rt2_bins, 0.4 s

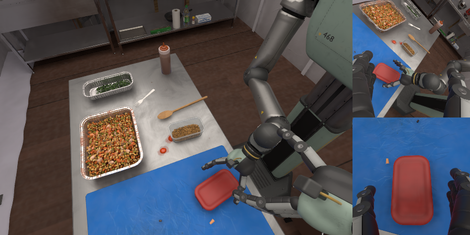R 526 139 90, 62 17 -77, 26 -97 0, 126, tips 0 -75 145, 23 75 146, 0 74 146, -23 75 146. L 528 210 418, 17 -78 -60, -76 -49 43, 126, tips 0 76 145, 23 -74 147, 0 -74 147, -23 -74 147. Camera 724 278 772, -17 -56 -81, -94 34 -4

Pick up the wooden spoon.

0 128 128 129 128 128 128 0 128 128 128 128 128 128 128 128 128 128 128 128 128 128 128 128 128 128 0 128 128 128 128 128 128 128 128 128 128 128 128
